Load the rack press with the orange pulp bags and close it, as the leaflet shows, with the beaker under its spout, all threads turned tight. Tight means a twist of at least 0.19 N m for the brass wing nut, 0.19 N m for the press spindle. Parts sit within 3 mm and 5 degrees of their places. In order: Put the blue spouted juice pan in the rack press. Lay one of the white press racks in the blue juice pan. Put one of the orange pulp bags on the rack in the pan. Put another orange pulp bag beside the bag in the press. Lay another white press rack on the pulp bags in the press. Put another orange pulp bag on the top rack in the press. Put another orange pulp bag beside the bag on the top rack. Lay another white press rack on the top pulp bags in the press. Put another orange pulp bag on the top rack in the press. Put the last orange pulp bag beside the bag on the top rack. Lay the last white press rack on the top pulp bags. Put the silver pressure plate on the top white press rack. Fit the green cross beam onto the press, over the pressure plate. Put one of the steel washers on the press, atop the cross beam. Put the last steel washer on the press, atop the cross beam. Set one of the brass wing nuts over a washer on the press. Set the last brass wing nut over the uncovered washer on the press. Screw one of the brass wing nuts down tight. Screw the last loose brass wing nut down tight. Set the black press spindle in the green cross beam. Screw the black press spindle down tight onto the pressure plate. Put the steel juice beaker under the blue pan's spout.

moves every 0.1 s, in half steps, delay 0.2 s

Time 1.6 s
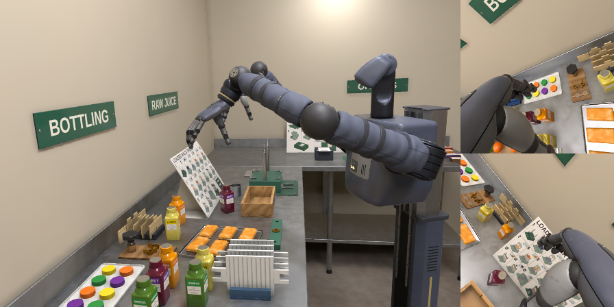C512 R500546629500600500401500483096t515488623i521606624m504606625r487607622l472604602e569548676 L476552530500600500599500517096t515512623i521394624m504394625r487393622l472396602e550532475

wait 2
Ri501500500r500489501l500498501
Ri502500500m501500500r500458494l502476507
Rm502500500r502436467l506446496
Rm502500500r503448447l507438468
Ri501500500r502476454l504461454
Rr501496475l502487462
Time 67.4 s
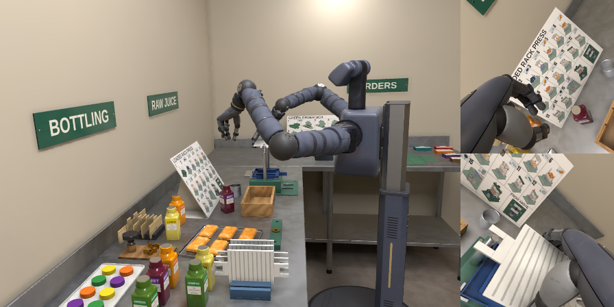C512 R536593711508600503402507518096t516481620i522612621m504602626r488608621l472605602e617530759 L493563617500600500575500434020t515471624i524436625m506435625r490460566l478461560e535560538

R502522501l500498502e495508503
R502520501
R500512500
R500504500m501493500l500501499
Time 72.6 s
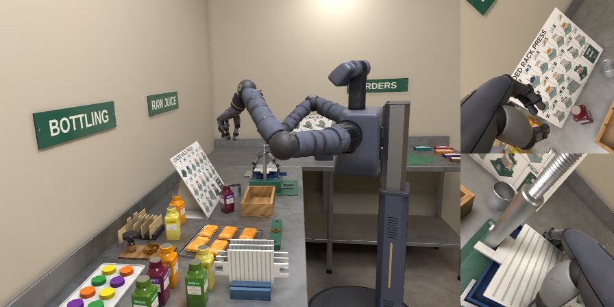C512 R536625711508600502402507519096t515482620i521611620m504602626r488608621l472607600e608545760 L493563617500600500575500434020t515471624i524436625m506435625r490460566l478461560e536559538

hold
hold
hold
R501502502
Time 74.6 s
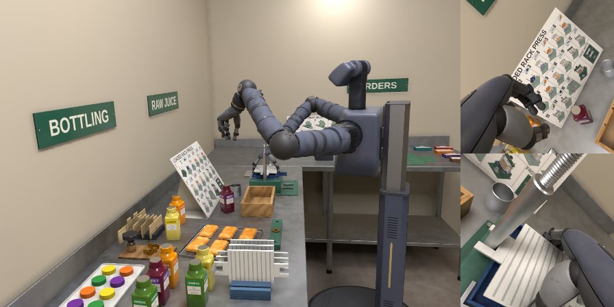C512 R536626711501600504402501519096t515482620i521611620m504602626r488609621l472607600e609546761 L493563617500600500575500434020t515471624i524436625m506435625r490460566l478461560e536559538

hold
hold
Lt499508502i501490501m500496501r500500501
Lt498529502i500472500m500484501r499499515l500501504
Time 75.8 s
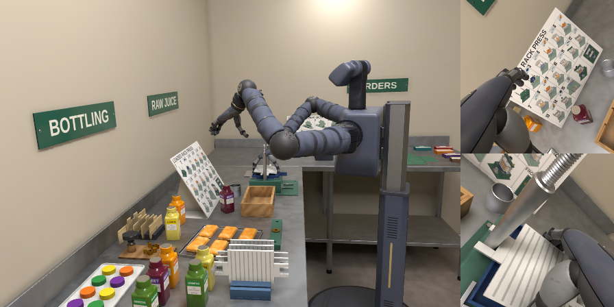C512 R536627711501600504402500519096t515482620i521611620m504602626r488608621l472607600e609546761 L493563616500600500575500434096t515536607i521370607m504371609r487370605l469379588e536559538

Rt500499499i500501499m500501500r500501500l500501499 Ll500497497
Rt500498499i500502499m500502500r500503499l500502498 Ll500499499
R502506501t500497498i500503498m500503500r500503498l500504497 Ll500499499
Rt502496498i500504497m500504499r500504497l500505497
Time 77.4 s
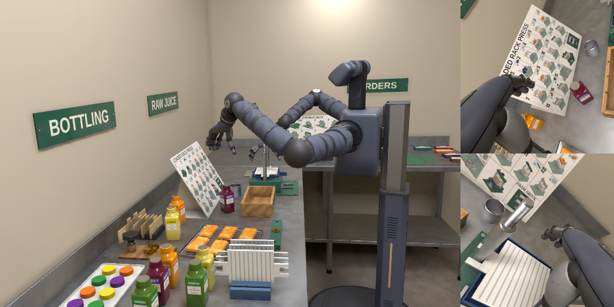C512 R536607710501600504402500519096t515475616i521618617m504622616r488619615l472615594e614535760 L485576593498600499546500411096t515522618i521390621m504389623r488389619l471391599e548564526

R515426546m500499501e560480516 L479560410497546503500t500494503i500501501m500500501l500501501
R526432566498500499500 L483564413499546504500t500496501i500506502m500504501
R530438580 L488570417499546504500t500499500i500502500m500501500
R534442586498500501500 L493576420499546504500t500499501
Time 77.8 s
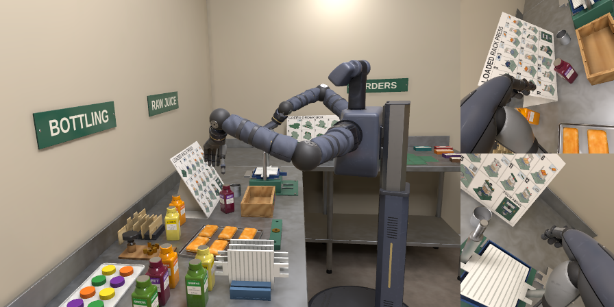C512 R538592717501600504402501519096t515476616i521618617m504619618r488619615l472615594e622531761 L480587576496600500518500402096t515517621i521391623m504390624r488391620l472396602e551565523

R537444584 L496578424499546504500
R540444581e574516516 L497582426499544504500
R544444580498502499500e570516511 L499584427499538504500
R549448580e568522510 L503584430499524502500
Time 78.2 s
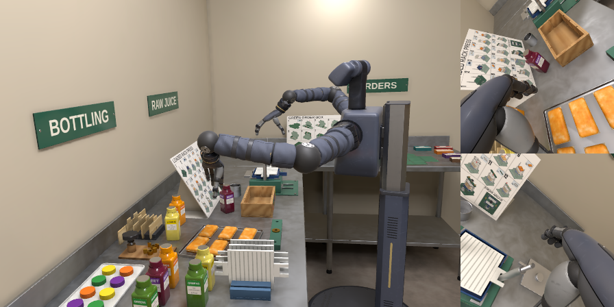C512 R547578738500600502402500519096t515475616i521618617m504619618r488619615l472615594e644535768 L479606557494600502481501402096t515515622i521397625m504392624r488391620l472394601e550568524

R553452579498500499500e564528509 L504584432
R558452578e559526505 L501586434
R556454571500500500500e552522501 L500582437
R533470542 L500552460
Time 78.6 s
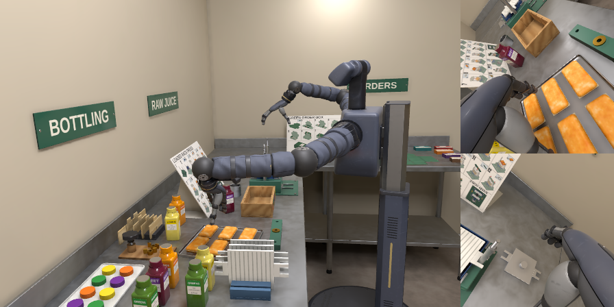C512 R559567755500600500402500519096t515475616i521618617m504619618r488619615l472615594e658540770 L479625542493600503471501404096t515515622i521397625m504392624r488391620l472394601e548571526

R510490514 L500518487
hold
hold
hold
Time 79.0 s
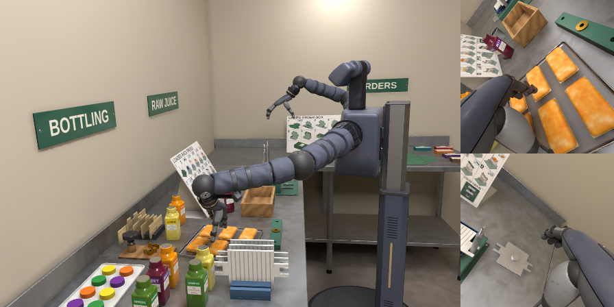C512 R563563760500600501402500519096t515475616i521618617m504619618r488619615l472615594e661542770 L479631537493600503471501404096t515515622i521397625m504392624r488391620l472394601e547573527

hold
hold
R499500498 L498500499
hold
hold
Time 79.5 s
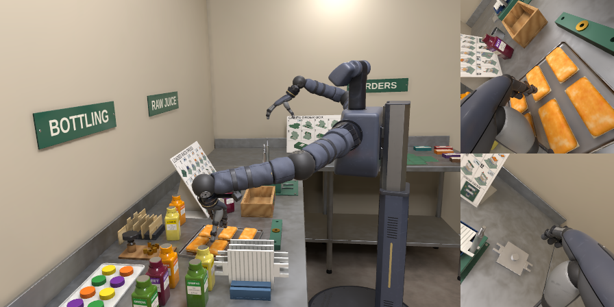C512 R563564760500600501402500519096t515475616i521618617m504619618r488619615l472615594e661542770 L479631537493600502471500404096t515515622i521397625m504392624r488391620l472394601e547573527

hold
L501520498
L501542496498500499500
L501550498
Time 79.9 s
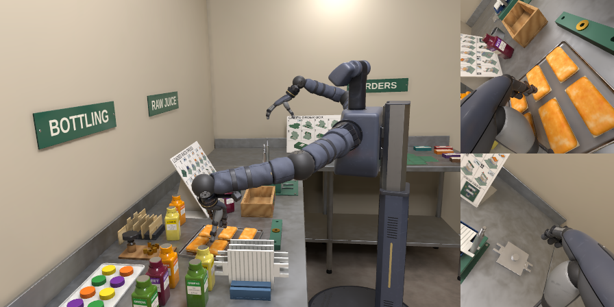C512 R563564760500600501402500519096t515475616i521618617m504619618r488619615l472615594e661542769 L479633537493600502471500404096t515515622i521396625m504392624r488391620l472394601e546574527

L500548500
L500538500
L501528498t500495501i500503500m500504501r500503501l500504503
L502516501t500495502i500501500r500504501l500505503
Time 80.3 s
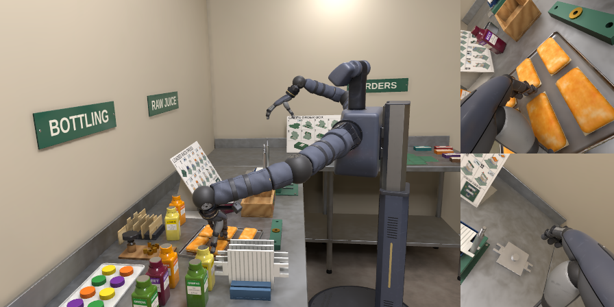C512 R563564760500600501402500519096t515475616i521618617m504619618r488619615l472615594e661542769 L479643537494600502471500404096t515515622i521396625m504392624r488391620l472394601e545577529

L501508502m500504501
L500504500t500496502m500506501r500506501
Lt500501500r500506501l501502501
Lm500505500r500506500l501503501
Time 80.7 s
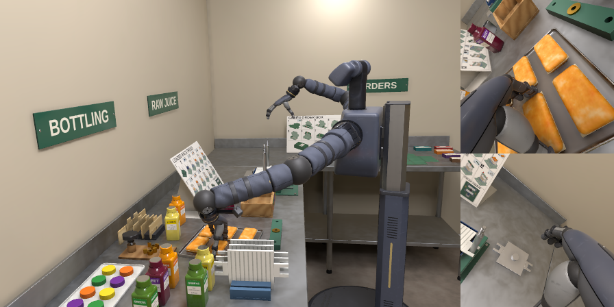C512 R563564760500600501402500519096t515475616i521618617m504619618r488619615l472615594e661542769 L479644537493600502471500404096t515513623i521398625m504396625r488395621l472398604e545578530

Lm500504500r500505500
Lm500504499r500504500
Lt500492502i500499500m500499500r499500500l500501501
R500500506500502500500 L499500498t500487503i500501500m500499500r500501500
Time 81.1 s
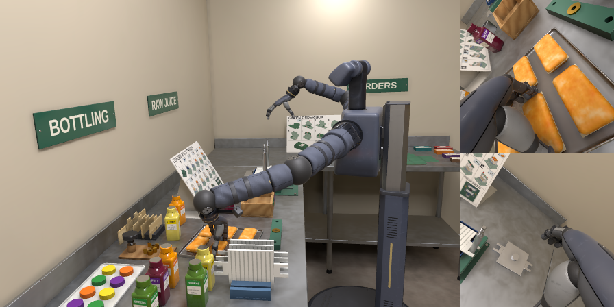C512 R563564760500600501402500519096t515475616i521618617m504619618r488619615l472615594e661542769 L479644538493600502471500404096t515514622i521399626m504401625r488401621l473402605e545578530

R506500544500510500500 L501488498t500484504i500503501m500501501
R512500583500518500500 L499468502t500487503i500505501m500504500r500503501
R518500604499522502500 L502434507t499487503i500509502m500508500r500504501l500503501
R519502608499524502500 L503408518
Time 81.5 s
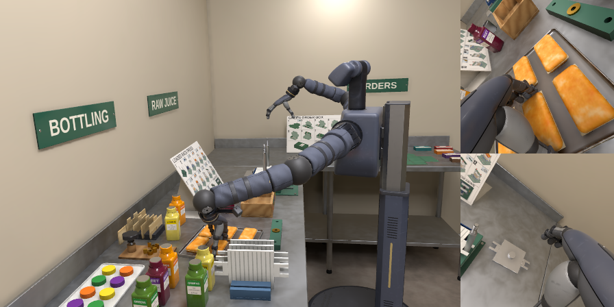C512 R564563768501600501403500526096t515475616i521618617m504619618r488619615l472615594e662543770 L479642537494600502471500404095t516509624i521398625m504399625r488400621l472403606e546577529

R518502606500524500500e506502500 L507402533
R515500596501522498500 L507406552i500505501
R509498561502514499500 L508418569
L511426581
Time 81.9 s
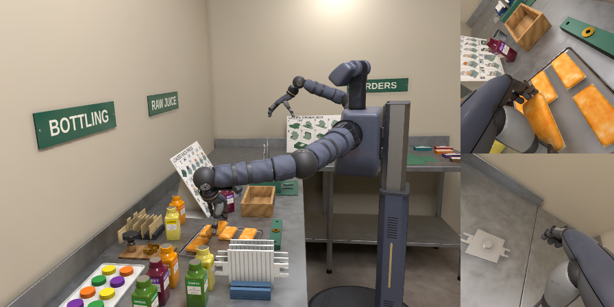C512 R568564788500600500409500540096t515475616i521618617m504619618r488619615l472615594e664545770 L480624543493600501471499404093t516509624i521401626m504402625r488402622l472405607e549572526

L513434588
L516440593
L516444597e491490503
L516448599t498488502
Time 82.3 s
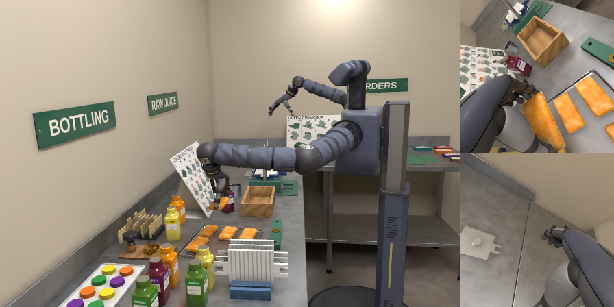C512 R568564794501600500410500544096t515475616i521618617m504619618r488619615l472615594e663545770 L482609560493600501471499404093t516509624i521401626m504402625r488402622l472405607e551569524

L515452601502498501500
L517454601502494501500
L517456601502490501500
L517458601501484498500
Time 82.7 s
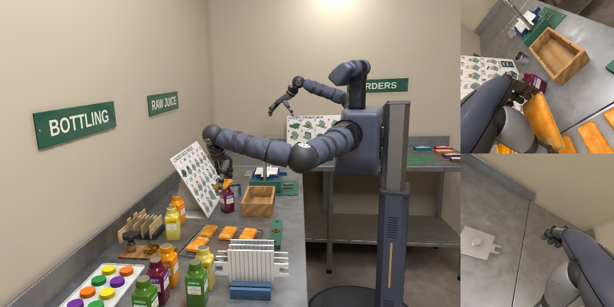C512 R568564794501600501410500544096t515475616i521618617m504619618r488619615l472615594e663545770 L486598582493600501472499404093t515509624i521401626m504402625r488402622l472405607e548568526

L519460602501476498500e475494522
L521462603502470501500e477490520
L522464605502466501500
L522464605502466501500
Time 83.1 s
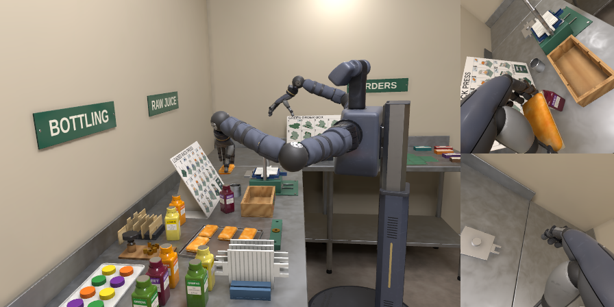C512 R568564794501600501410500544096t515475616i521618617m504619618r488619615l472615594e663545770 L490589604493600500486499401093t515509624i521401626m504402625r488402622l472405607e542567531

L522466605500466500500
L523468603500466500500
L524472606502466501500
L526472606502466501500e456478568
